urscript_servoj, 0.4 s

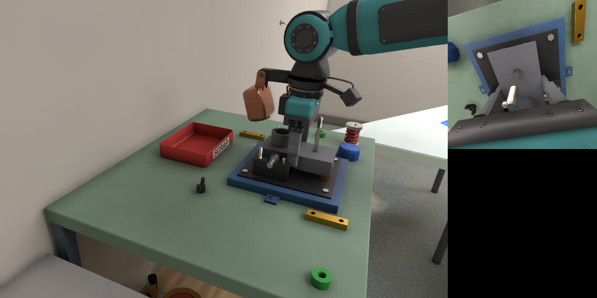R joints -4 7 97 0 76 -11, 722 50 906, 0 0 -100, -26 96 0, 72. Camera 467 611 1190, 56 -71 -43, -77 -63 4
servoj([-0.0768, 0.1217, 1.6984, -0.0023, 1.3186, -0.1888])
rq_move(89)

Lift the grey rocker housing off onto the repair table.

servoj([-0.0766, 0.1097, 1.6166, -0.0018, 1.4114, -0.1899])
rq_move(117)
